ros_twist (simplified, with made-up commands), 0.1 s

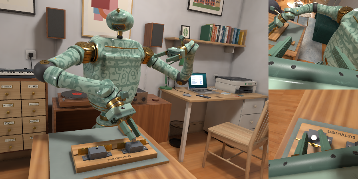R 625 -289 87, 73 16 -67, 21 -98 -1, 28. L 378 90 359, -24 -91 -33, -97 21 10, 110. Camera 1118 -725 403, -74 63 -21, 63 77 8

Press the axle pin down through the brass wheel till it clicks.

right_twist: {linear: {x: -0.019, y: 0.062, z: 0.015}, angular: {x: 0.00, y: 0.00, z: 0.00}}
right_gripper: {position: 0.028}
left_twist: {linear: {x: 0.000, y: 0.000, z: 0.000}, angular: {x: 0.00, y: 0.00, z: 0.00}}
left_gripper: {position: 0.110}
